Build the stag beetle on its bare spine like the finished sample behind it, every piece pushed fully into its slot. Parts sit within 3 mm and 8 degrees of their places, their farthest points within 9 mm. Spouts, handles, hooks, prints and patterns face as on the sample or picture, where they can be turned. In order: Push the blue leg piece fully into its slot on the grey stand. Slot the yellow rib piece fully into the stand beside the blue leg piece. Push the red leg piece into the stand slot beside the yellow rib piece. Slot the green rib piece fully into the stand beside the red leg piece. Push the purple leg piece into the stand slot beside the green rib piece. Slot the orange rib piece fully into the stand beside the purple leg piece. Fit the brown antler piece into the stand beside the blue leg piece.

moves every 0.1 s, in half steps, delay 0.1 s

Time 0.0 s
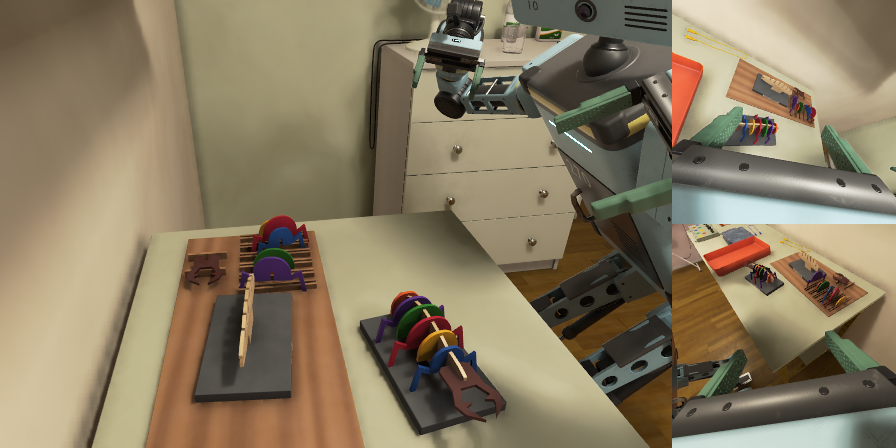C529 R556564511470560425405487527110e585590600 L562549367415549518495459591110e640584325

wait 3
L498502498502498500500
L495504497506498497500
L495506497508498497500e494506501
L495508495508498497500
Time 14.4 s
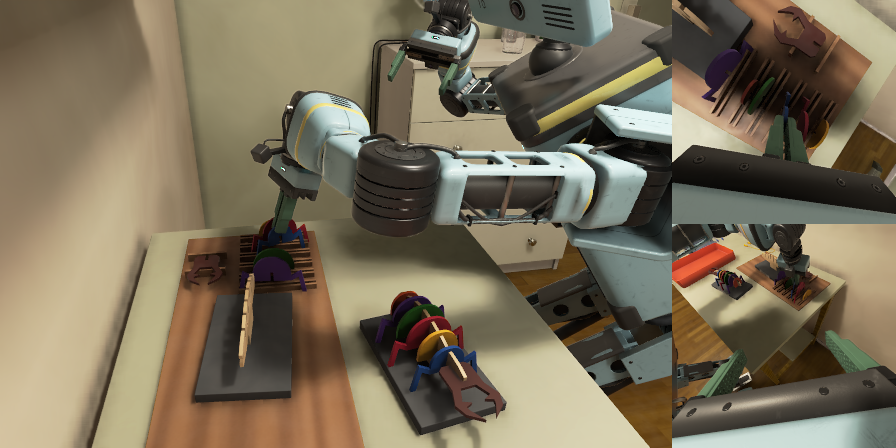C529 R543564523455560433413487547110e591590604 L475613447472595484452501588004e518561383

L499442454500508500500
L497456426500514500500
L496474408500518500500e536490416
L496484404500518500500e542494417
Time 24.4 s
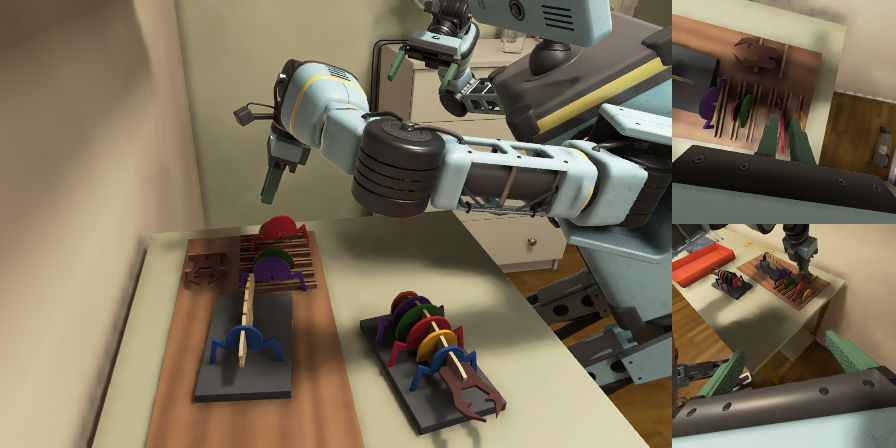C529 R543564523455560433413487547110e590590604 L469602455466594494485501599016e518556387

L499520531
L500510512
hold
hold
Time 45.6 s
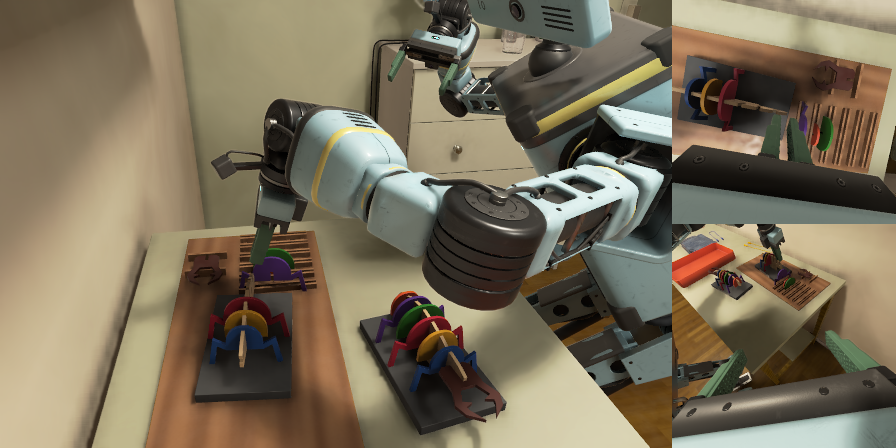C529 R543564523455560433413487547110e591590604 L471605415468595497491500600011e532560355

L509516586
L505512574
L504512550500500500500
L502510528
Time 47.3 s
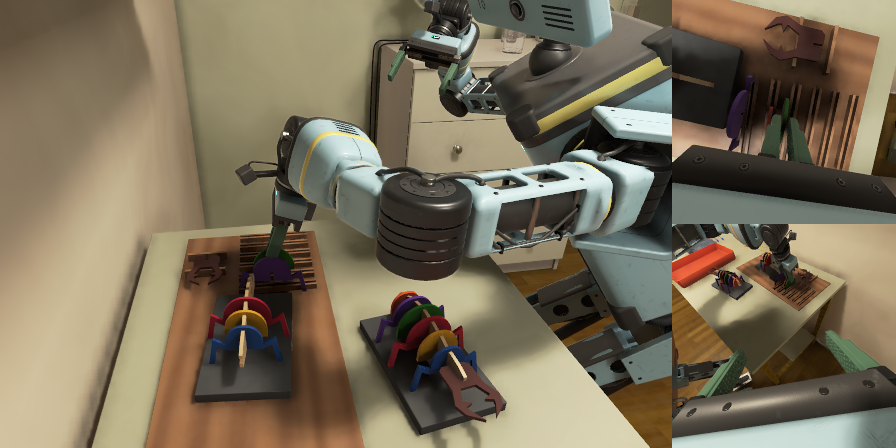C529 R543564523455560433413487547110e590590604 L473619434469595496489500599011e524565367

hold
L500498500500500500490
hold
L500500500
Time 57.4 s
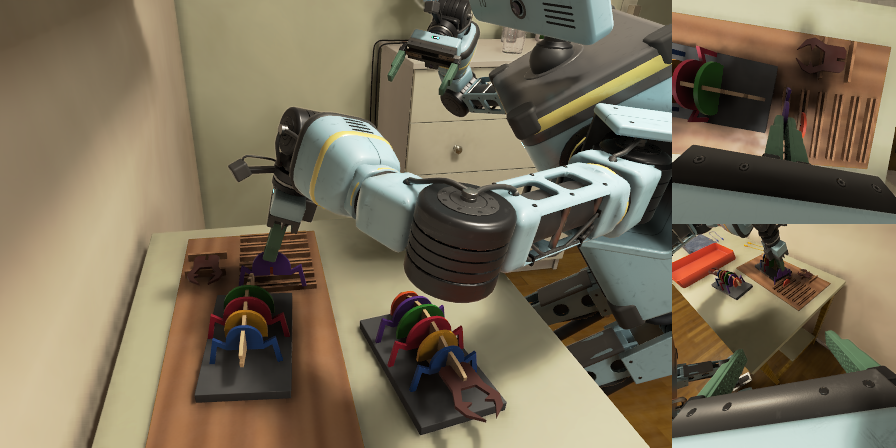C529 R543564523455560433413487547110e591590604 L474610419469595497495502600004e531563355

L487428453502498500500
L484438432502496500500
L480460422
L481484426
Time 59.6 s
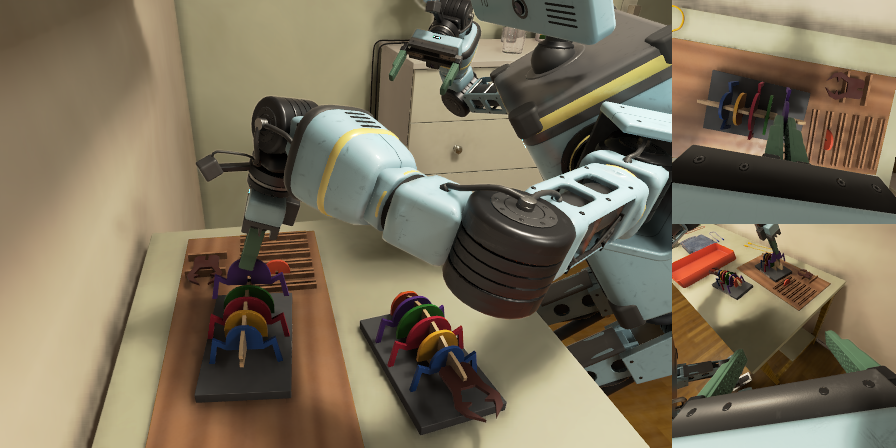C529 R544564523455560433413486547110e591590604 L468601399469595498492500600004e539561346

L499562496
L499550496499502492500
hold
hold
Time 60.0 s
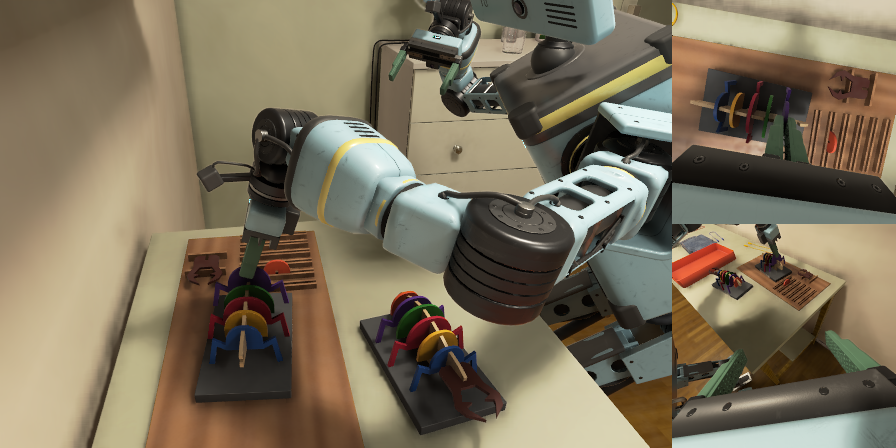C529 R544564523455560433413486547110e591590604 L468605399469595498493499600004e540562346

L499542496
L499544496
L499550496497500492500
L499554496
hold
L501548496
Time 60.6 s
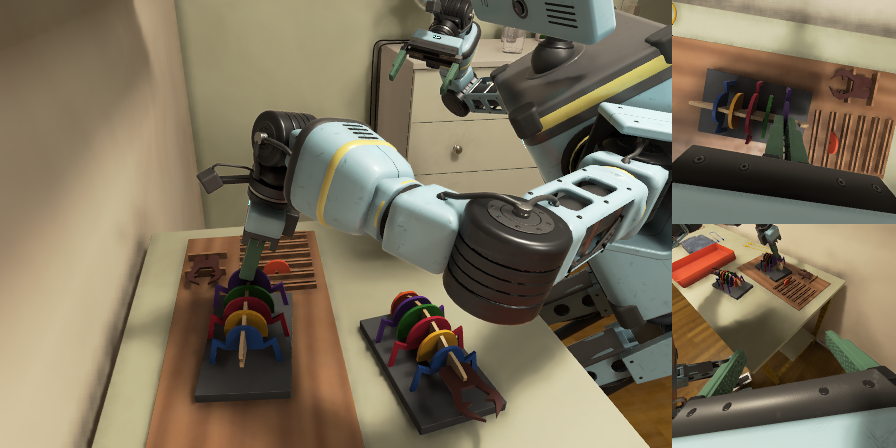C529 R544564523455560433413486547110e591590604 L468606399469595498493500600004e539563346

hold
hold
L501524494499500496500
L499508494498500500510
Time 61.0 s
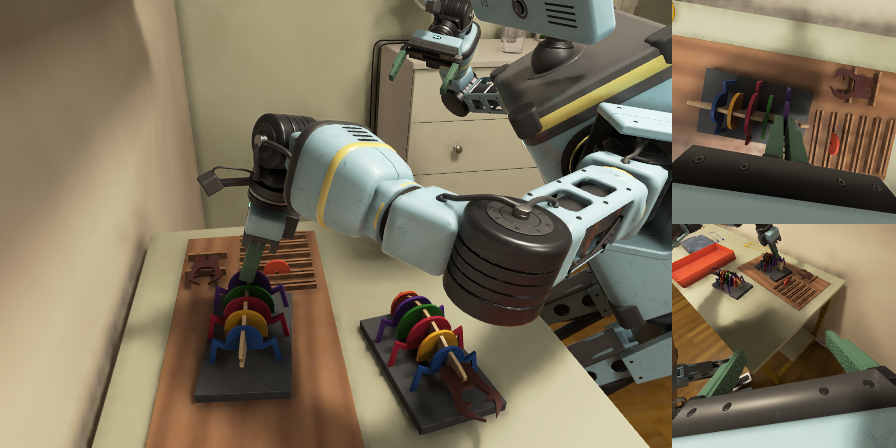C529 R544564523455560433413486547110e591590604 L468606399469595498493500600004e539563346

L499504494498498500505
hold
L502502498
L500498500
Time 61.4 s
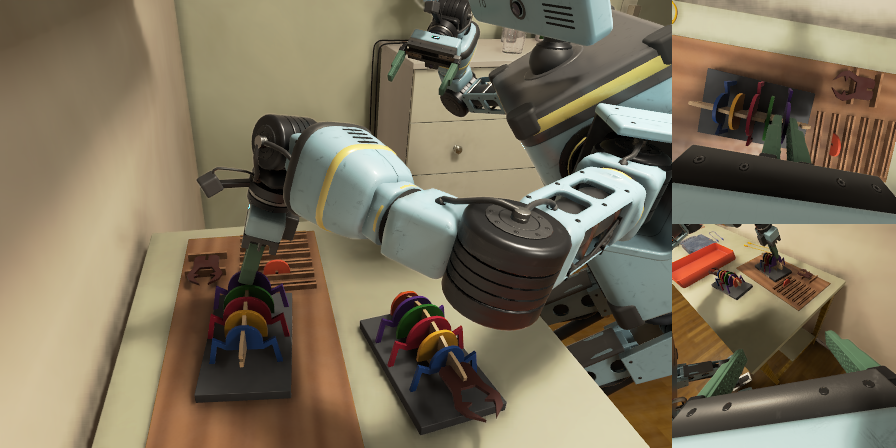C529 R543564523455560433413487547110e591590604 L468607399469595497492500600009e540563346

L500480502
L497462507500500500507
L493468517
L489488522
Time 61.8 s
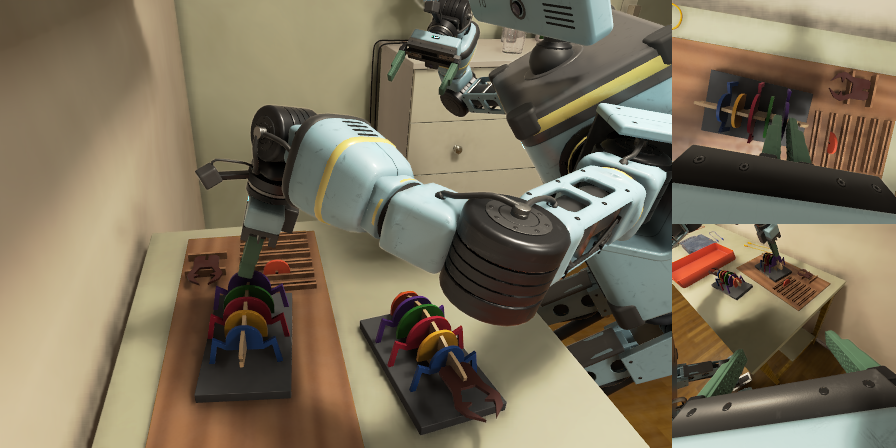C529 R543564523455560433413487547110e591590604 L468602400469595497492501600015e538561347

L492506515
L497516505e500498500
L500522500
L500522500500500498500
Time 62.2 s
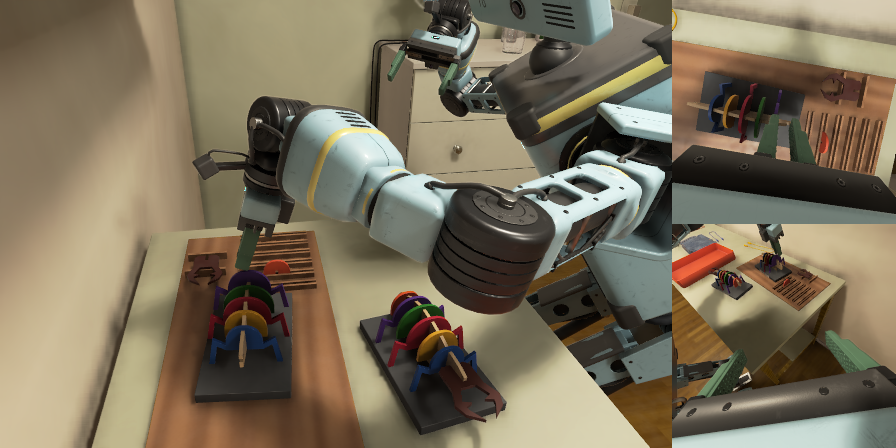C529 R543564523455560433413487547110e591590604 L466603402469595497492501600016e537561349

L502532500501500496500
L502542500501500494500
L502552500501500492500
L502562500
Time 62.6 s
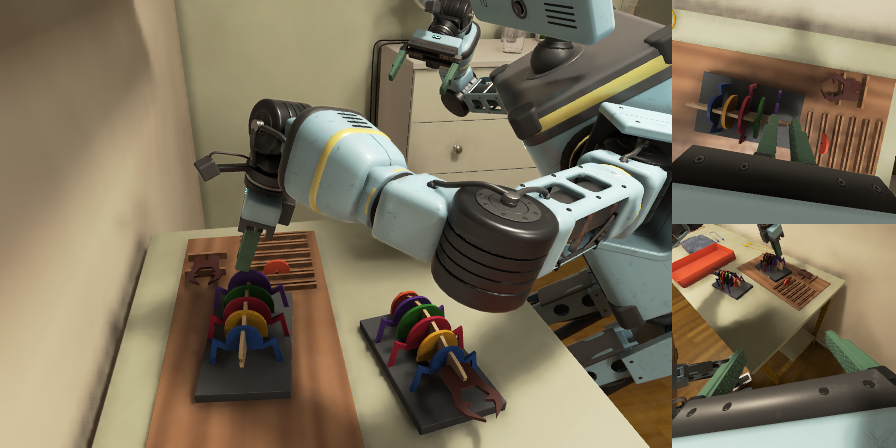C529 R544564523455560433413487547110e591590604 L466603402468595497492501600017e537561349

L502570498500500490500
L500570498
L500560498
L502556498503500493500
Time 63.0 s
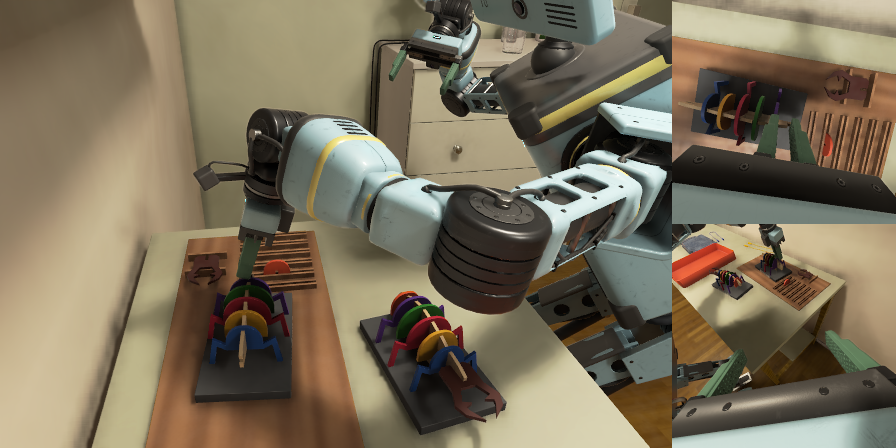C529 R544564523455560433413486547110e591590604 L466607403471595496492502600017e536562349

hold
hold
L500528500501500496500
L500504500500500500500
L501490504
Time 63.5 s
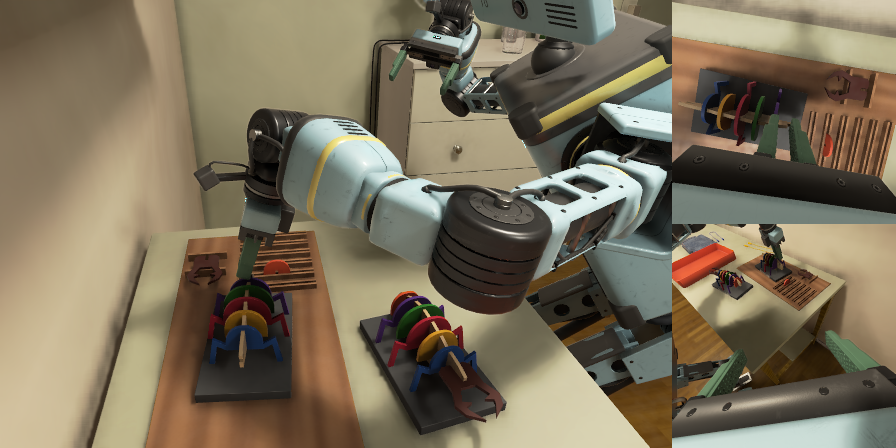C529 R543564523455560433413487547110e591590604 L466607403471595495492503600016e536562350

L501482510504498501500
L509490533502496502500
L515506558502494502500e483492521
L520518576502492502500
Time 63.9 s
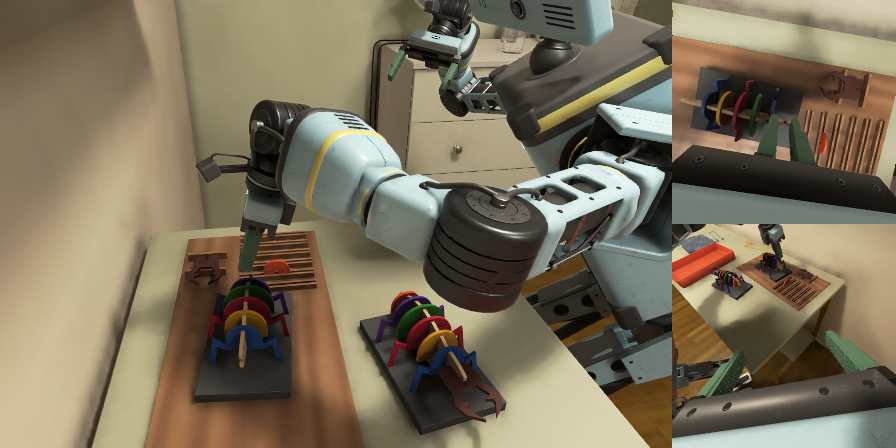C529 R543564523455560433413487547110e591590604 L467604406470595495491502600016e535562351

L523524584500492502500
L522526580500494502500
L518522568
L513516547500498500500
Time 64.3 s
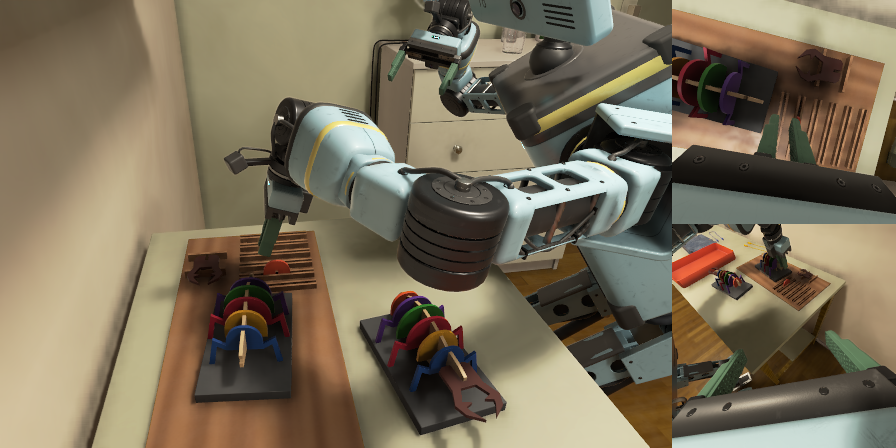C529 R543564523455560433413487547110e591590604 L472609423468595495486501599016e529562359

L508510527
L504506512
L501504504
hold
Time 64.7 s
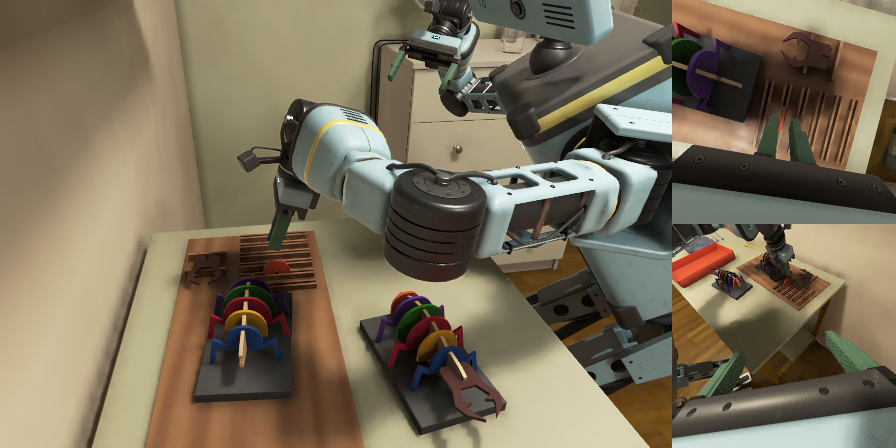C529 R543564523455560433413487547110e591590604 L474611430468595494485501599016e526563363

hold
L500508498
L502518498e500502500
L502534500500502498500e501506496
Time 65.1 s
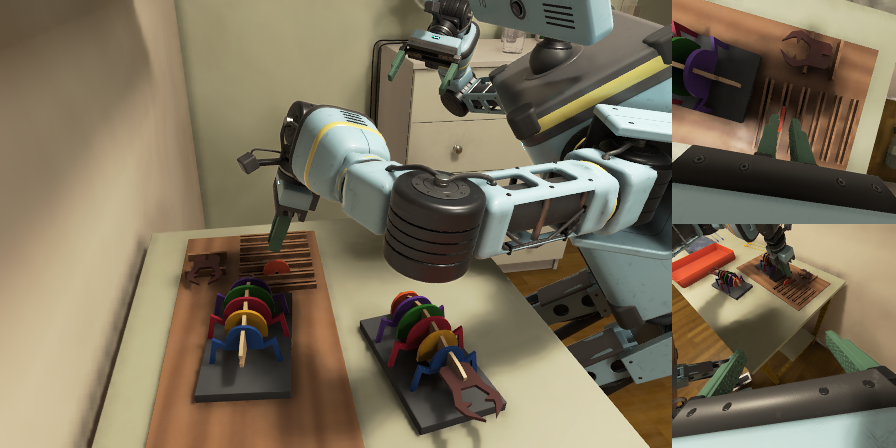C529 R543564523455560433413487547110e591590604 L474613430468595494485501599016e526563363

L500540500
L500536498
L500524500
L500514500
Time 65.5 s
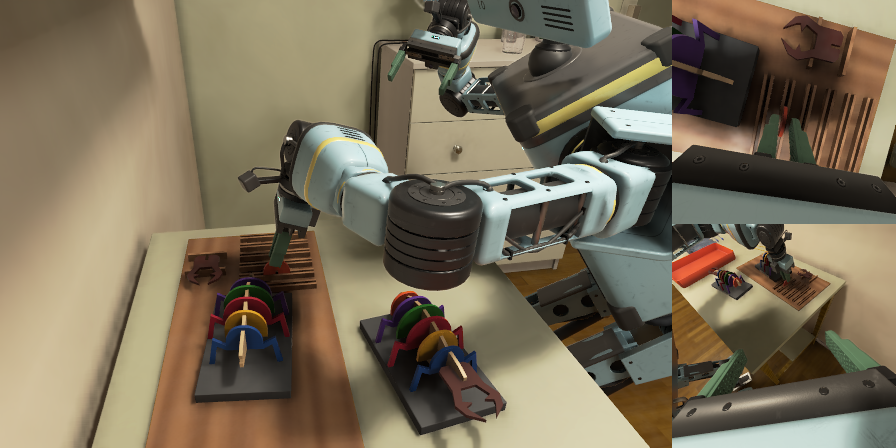C529 R543564523455560433413487547110e590590604 L474620429469595494486501599016e526565363

L500506500
L500502500
L500502500500500500484
hold
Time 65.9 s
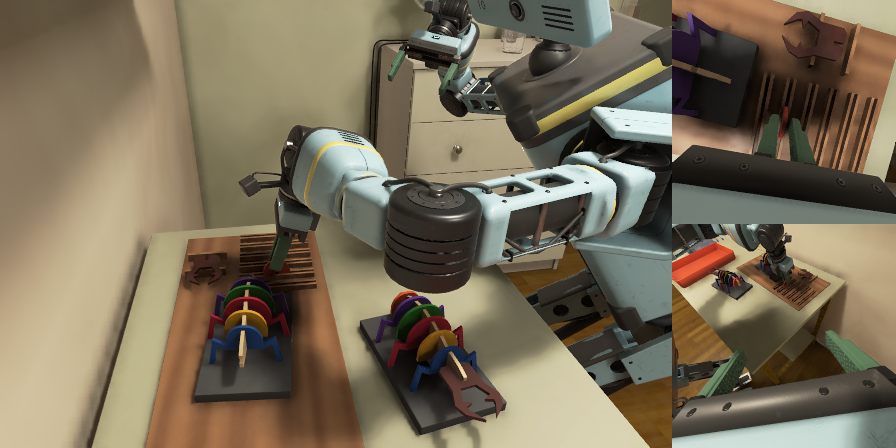C529 R543564523455560433413487547110e590590604 L475621430469595494486501599016e526566363

hold
hold
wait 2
L500490500
L500476500
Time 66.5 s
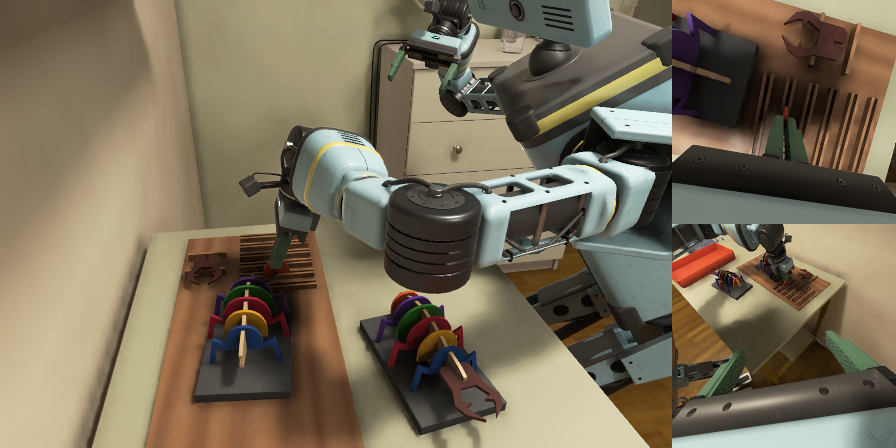C529 R543564523455560433413487547110e590590604 L474621430469595494486501599004e526567363

L499454496
L498438486
L491432465502504500500
L485434444502508500500
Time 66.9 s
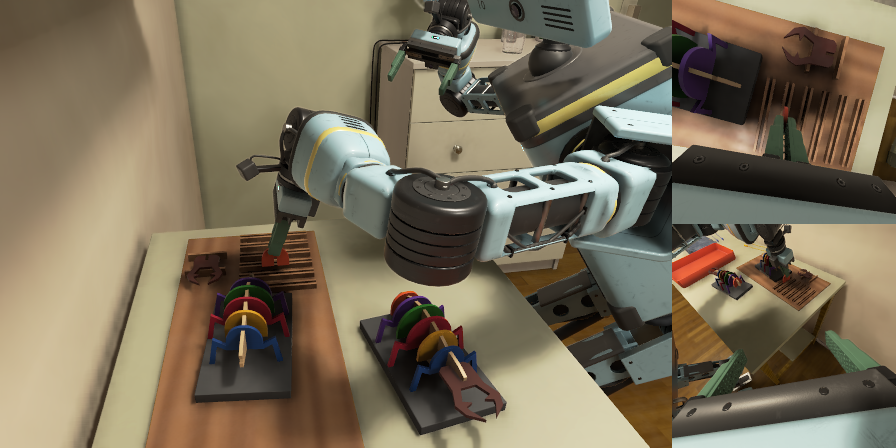C529 R543564523455560433413487547110e590590604 L474612428469595494486501599004e527563362

L484440432500508500500e531474461
L481446430500508500500
L481470430
L484498436500502500500
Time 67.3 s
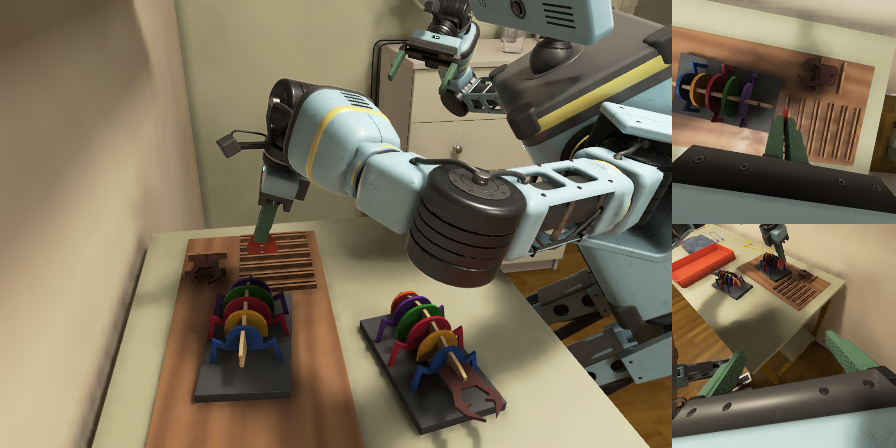C529 R543564523455560433413487547110e591590604 L470599415469595497492500600004e533558354

L490516459
L496520484
L499512496
L500504500
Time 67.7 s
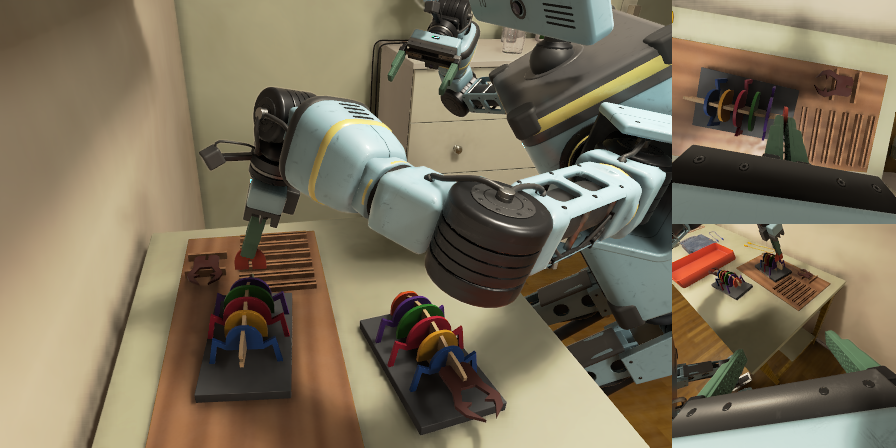C529 R543564523455560433413487547110e591590604 L468601405469595497492500600004e536560350

hold
hold
L498506502498500500500
L498516500
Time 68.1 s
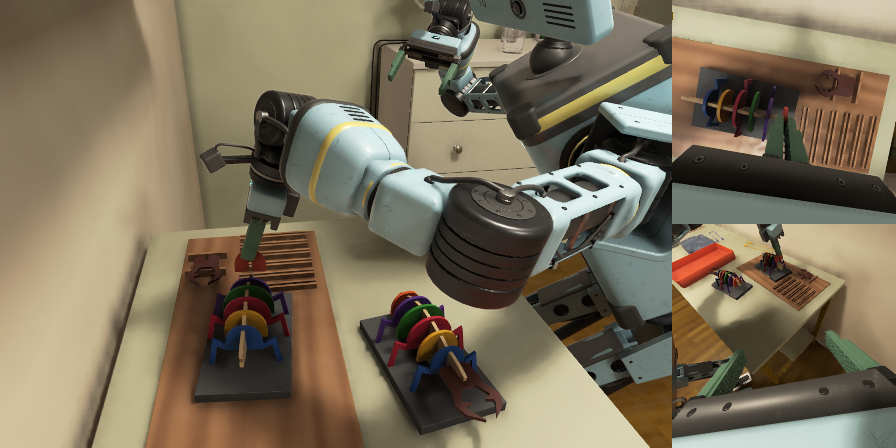C529 R543564523455560433413487547110e591590604 L468601405469595497492500600004e536560350

L498532498500500498500
L499542496501500496500
L502538498499500496500
L500542498
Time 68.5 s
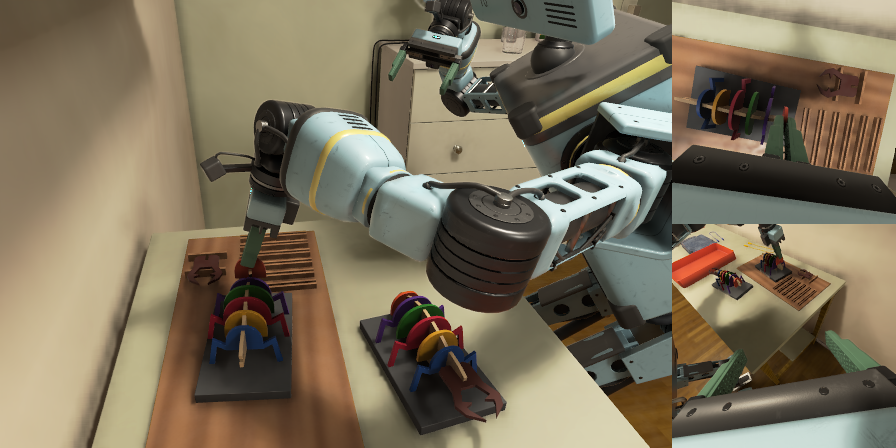C529 R544564523455560433413486547110e591590604 L468605406469595497492500600004e536562350

L500540498
hold
hold
hold
L501530494
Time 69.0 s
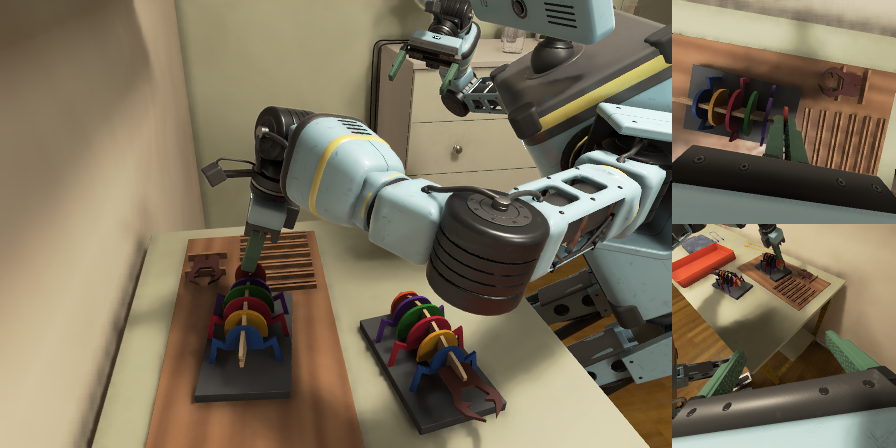C529 R543564523455560433413487547110e591590604 L468606406469595497492501600004e536563350

L501532492501502496500
L501538492
L501542492
L501538494
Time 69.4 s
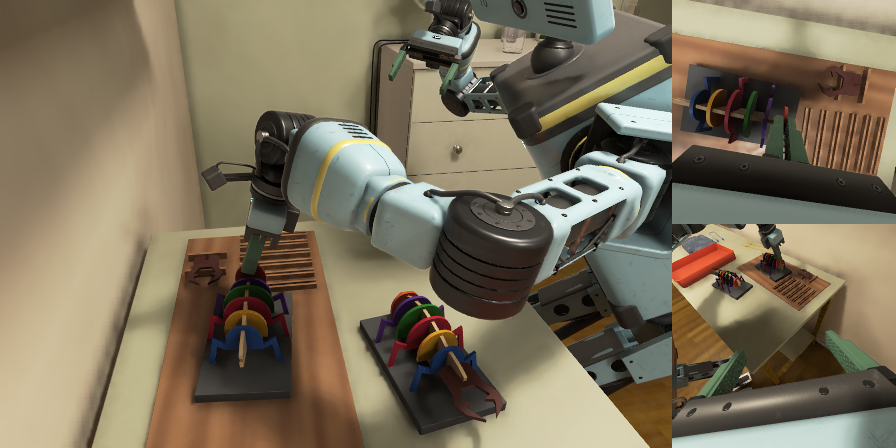C529 R544564523455560433413487547110e591590604 L468608405468595499494499600004e537563349

hold
hold
L501516494497500496500
L501506496498500498510
L499504496498498500505
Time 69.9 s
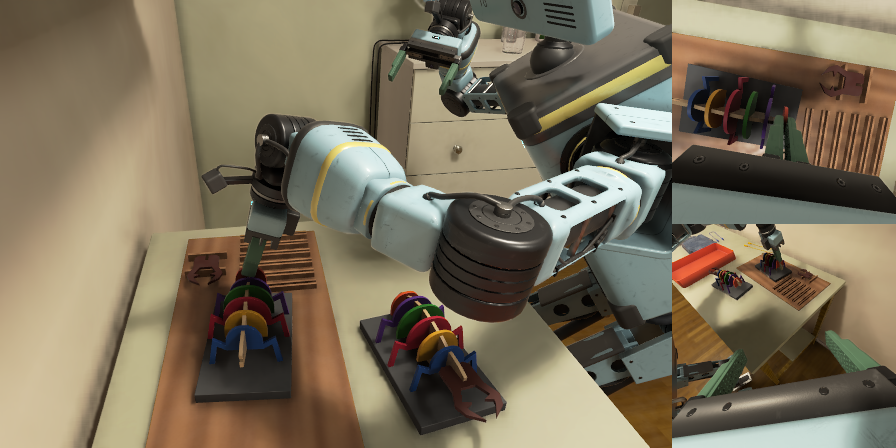C529 R543564523455560433413487547110e591590604 L468608405468595499494499600004e537564349

hold
hold
L500500500
L500484502e497484505
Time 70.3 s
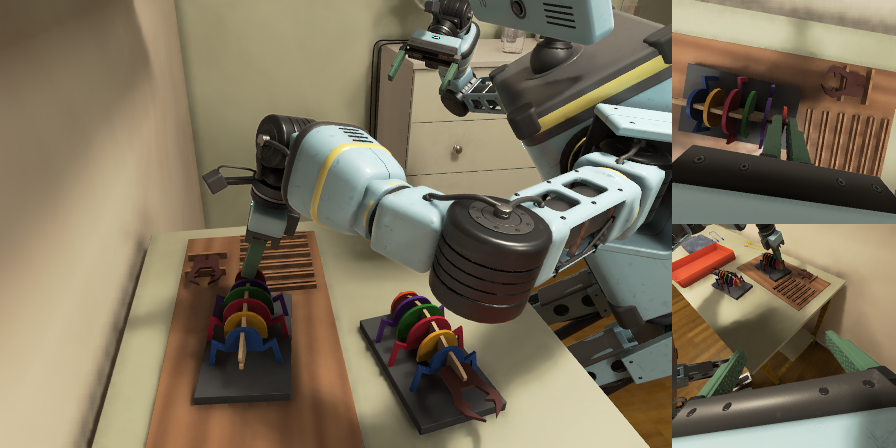C529 R543564523455560433413487547110e591590604 L468608405468595498493500600008e537564349

L497468507500500498508
L492470515
L489486524498502502500
L490506516
